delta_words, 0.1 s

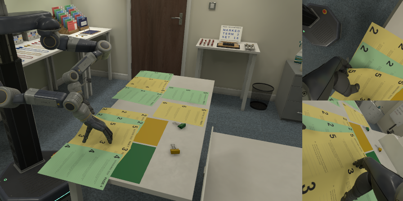R -243 708 961, -10 99 -10, 94 13 31, 96, tips 15 -12 123, 21 105 124, 4 106 125, -12 107 122, -28 104 102. L -308 684 1148, 69 44 -57, 34 -90 -28, 25, tips 15 -19 124, 15 -74 125, 6 -44 74, -10 -40 66, -22 -40 59. Base. Camera 1490, 1 45 89, 100 -3 0

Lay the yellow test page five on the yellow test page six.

R left 1 down 2 near 1 tipleft 1t500500500i500501500m499500500l500500500 L right 0 tipaway 0 close 1t501497500i500501500m500500501r500500500l500500499
